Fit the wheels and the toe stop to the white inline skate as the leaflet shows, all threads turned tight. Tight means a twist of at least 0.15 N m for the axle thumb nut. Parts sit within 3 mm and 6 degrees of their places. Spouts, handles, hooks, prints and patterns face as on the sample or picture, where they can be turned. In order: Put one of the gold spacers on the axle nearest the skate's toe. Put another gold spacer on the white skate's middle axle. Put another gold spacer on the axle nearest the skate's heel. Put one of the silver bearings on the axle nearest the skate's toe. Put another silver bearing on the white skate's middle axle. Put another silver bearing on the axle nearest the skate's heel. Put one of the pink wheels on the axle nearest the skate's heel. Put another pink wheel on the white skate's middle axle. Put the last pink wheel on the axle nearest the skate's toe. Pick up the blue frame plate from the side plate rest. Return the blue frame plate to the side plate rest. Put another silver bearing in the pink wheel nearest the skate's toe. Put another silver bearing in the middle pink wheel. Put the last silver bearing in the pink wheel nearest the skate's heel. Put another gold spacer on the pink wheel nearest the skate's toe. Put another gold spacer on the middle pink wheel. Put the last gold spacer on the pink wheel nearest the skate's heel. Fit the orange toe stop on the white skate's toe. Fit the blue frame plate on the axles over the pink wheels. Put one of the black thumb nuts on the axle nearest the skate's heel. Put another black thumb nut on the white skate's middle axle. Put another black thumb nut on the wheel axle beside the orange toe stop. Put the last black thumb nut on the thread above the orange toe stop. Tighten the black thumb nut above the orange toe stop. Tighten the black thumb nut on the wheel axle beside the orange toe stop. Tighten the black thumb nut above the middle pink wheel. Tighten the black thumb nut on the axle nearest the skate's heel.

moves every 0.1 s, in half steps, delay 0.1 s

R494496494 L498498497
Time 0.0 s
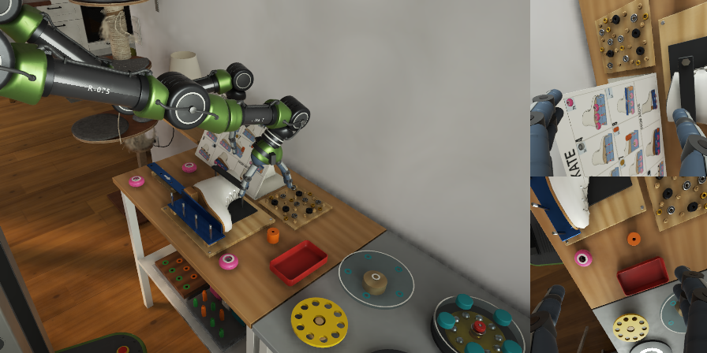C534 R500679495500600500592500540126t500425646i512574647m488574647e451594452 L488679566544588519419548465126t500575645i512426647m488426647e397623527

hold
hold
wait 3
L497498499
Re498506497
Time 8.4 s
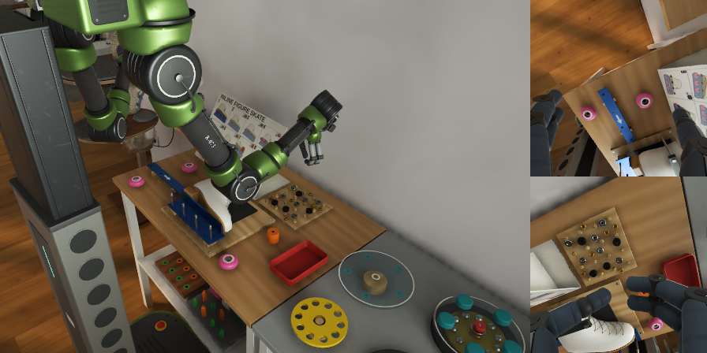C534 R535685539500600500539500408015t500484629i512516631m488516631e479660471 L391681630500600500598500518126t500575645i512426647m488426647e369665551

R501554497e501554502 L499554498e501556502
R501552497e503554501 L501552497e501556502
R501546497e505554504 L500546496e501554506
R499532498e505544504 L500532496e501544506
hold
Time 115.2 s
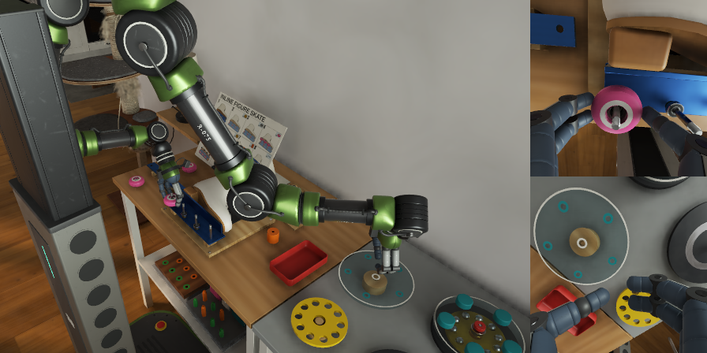C534 R574698439500600500510500400018t500482630i512517631m488517630e491641436 L419724538500600500565500424055t500535644i512463646m488463646e341646502

L492396510498498501500t500507501i500495500m500495500
L489388528498498504500t500506501i500497500m500497500
L481416571497494507500m500498500
L470458613498492508500
L452504641497488507500
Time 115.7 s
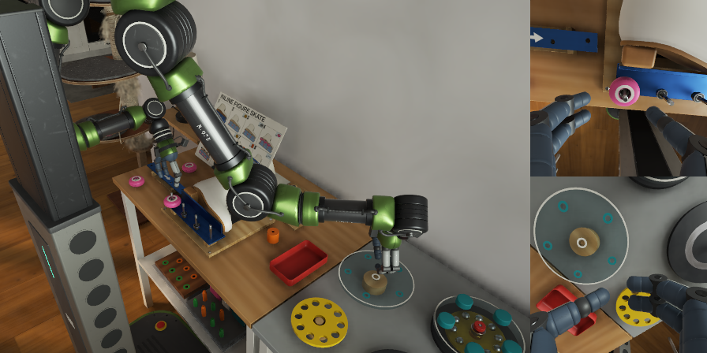C534 R574698438500600500510500400018t500482630i512517631m488517630e491641436 L418705544499600499566500425066t500542645i512459646m488459646e342646499

L436532651499488506500
L412550642500486500500
L392556629504486495500
L371558607506486494500
L358558589507488496500
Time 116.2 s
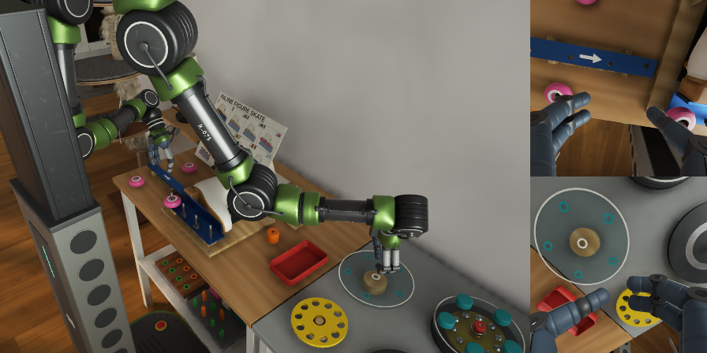C534 R574698439500600500510500400018t500482630i512517631m488517630e491641436 L403712572498600498573500431066t500542645i512459646m488459646e360650503

L352562569507488500500
L357568554507488503500
L387568535504492502500
L426564521498496501500
L461546510497498499500
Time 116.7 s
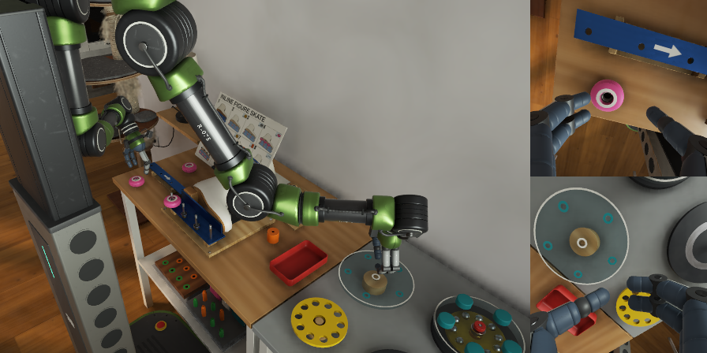C534 R574698439500600500510500400018t500482630i512517631m488517630e491641436 L377724584500600501578501437066t500542645i512459646m488459646e368652509

hold
L491510501
hold
hold
hold
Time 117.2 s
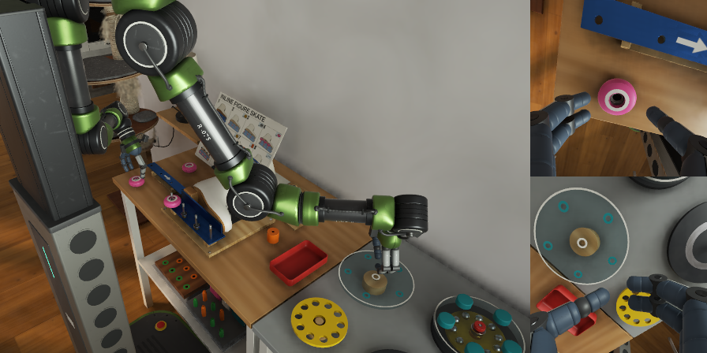C534 R574698439500600500510500400018t500482630i512517631m488517630e491641436 L374728585500600500578500438066t500542645i512459646m488459646e369652513

hold
hold
L497502499
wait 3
L497514499
L497528499
L497542499
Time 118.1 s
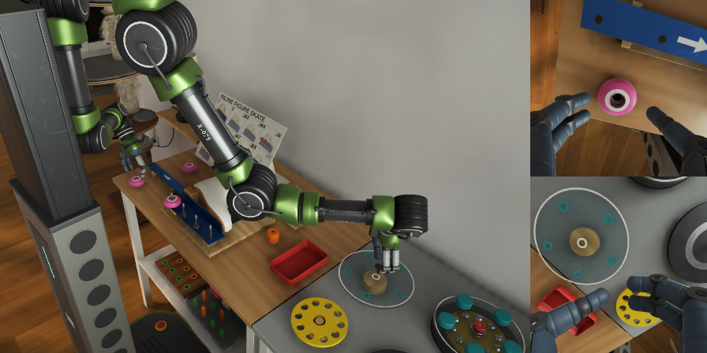C534 R574698439500600500510500400018t500482630i512517631m488517630e491641436 L374729585500600500578500438066t500542645i512459646m488459646e369652513

L497546499
L497544499
L497534499
L497522499
L497510499
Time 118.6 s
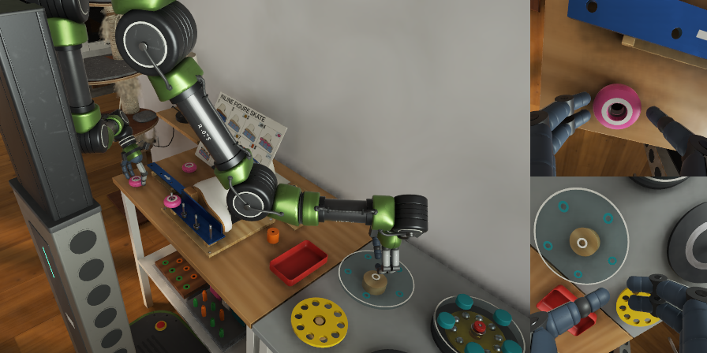C534 R574698439500600500510500400018t500482630i512517631m488517630e491641436 L374737585500600500578500438066t500542645i512459646m488459646e368652515

hold
hold
hold
Lt500495500i500505500m500505500
hold
Lt500495500i500505500m500505500
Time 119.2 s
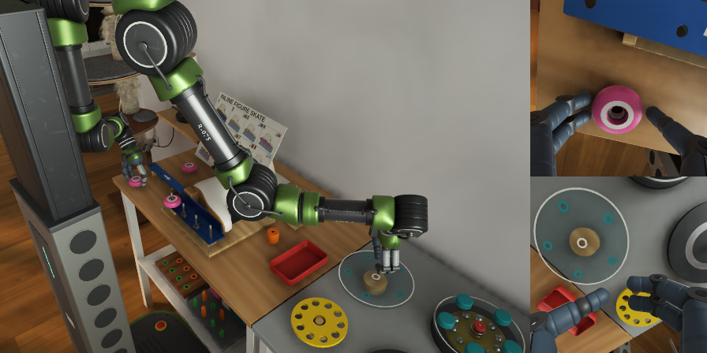C534 R574698439500600500510500400018t500482630i512517631m488517630e491641436 L374739585500600500578500438060t500539645i512462646m488462646e368652516

Lt500495500i500505500m500505500
Lt500495500i500505500m500505500
Lt500500501i500501500m500501500
Lt500496500i500503500m500503500
Lt500490498i500507499m500507499
Lt500485496i500510498m500510498
Lt500487497
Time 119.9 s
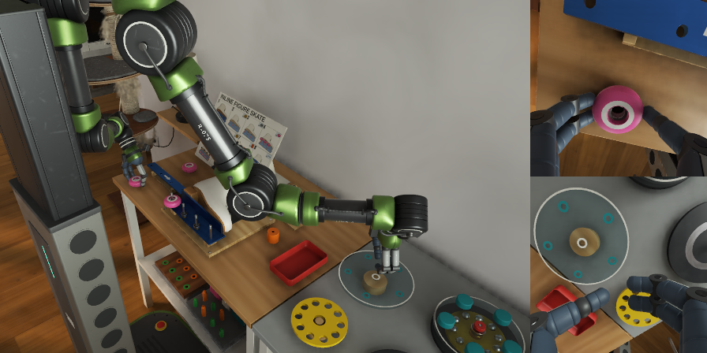C534 R574698439500600500510500400018t500482630i512517631m488517630e491641436 L374739585500600500578500438053t500535645i512465647m488465647e368652516

Lt500487497i500512498m500512498
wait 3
L497488499499500506500
L500472500497500511500
L502444499499500517500
L506420494501502521500
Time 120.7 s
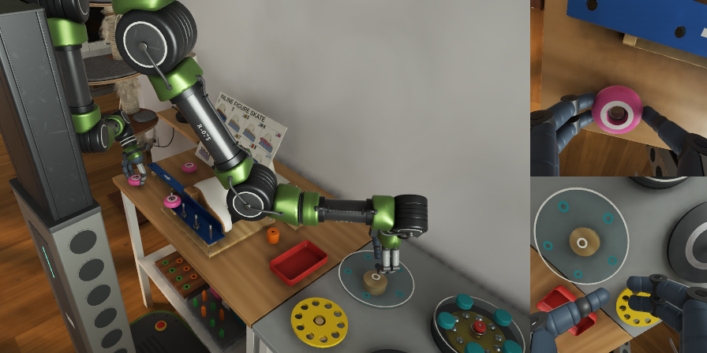C534 R574698439500600500510500400018t500482630i512517631m488517630e491641436 L374735585495600499578503438052t500534645i512465647m488465646e368652514

L521392480503504524500
L541376460504506526500
L570388435500508526500
L594416413492512524500
L607446393485514517500
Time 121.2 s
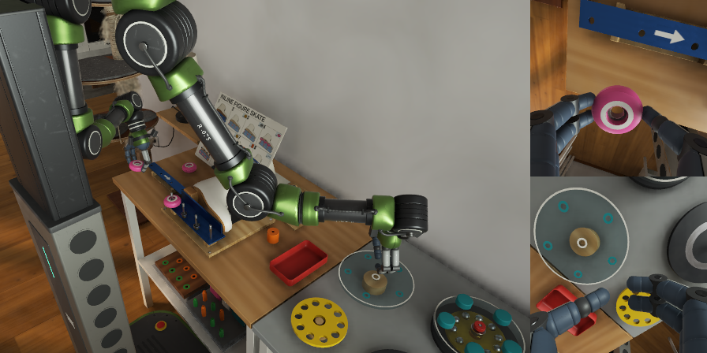C534 R574698438500600500510500400018t500482630i512517631m488517630e491641436 L383714576478597501574517434052t500534645i512465647m488465646e364651504

L610464379481514507500
L602478365482512497500
L592484357483510492500
L587482353489510483500
L586476351495508477500
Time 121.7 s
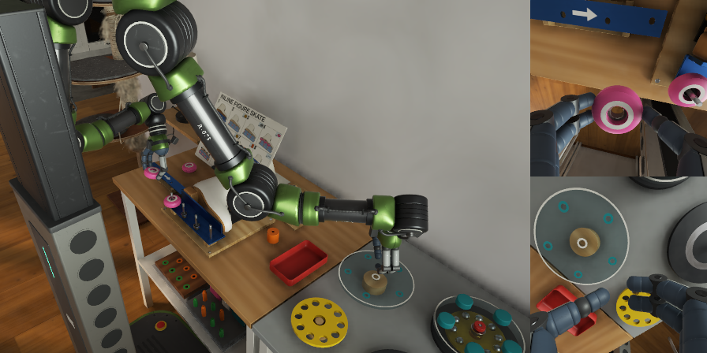C534 R574698439500600500510500400018t500482630i512517631m488517630e491641436 L404709551476597493567511427052t500534645i512465647m488465646e351649501

L587466353500506474500
L589462359503504475500
L586484370504504476500
L577514386505502478500
L555542418505502478500
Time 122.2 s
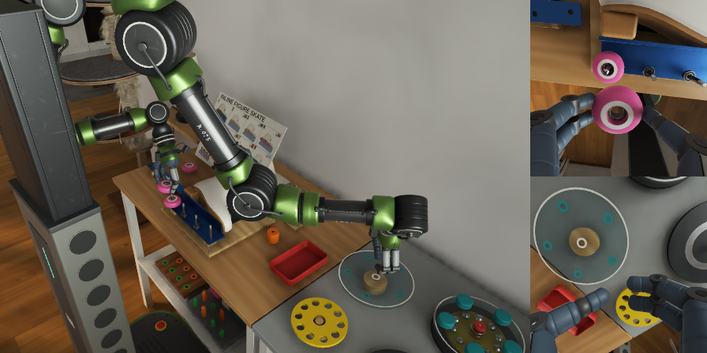C534 R574698438500600500510500400018t500482630i512517631m488517630e491641436 L420704526489599497565505425052t500534645i512465647m488465646e336646506

L529554451504500481500
L510544478503500486500
hold
hold
hold
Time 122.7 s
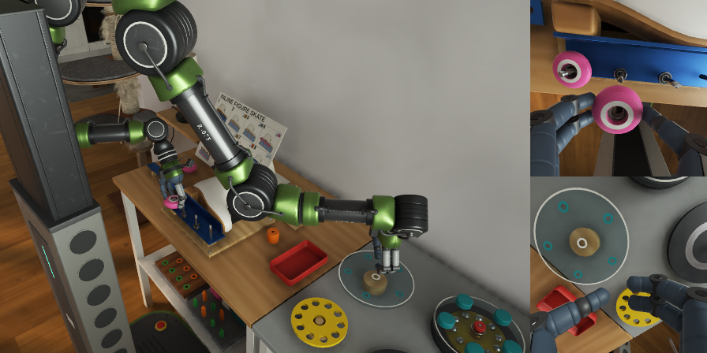C534 R574698438500600500510500400018t500482630i512517631m488517630e491641436 L426712518499600500565501424052t500534645i512465647m488465646e331645514

L498502501499500498500
hold
L498500501
hold
L506500506t500477494i500520496m500520496
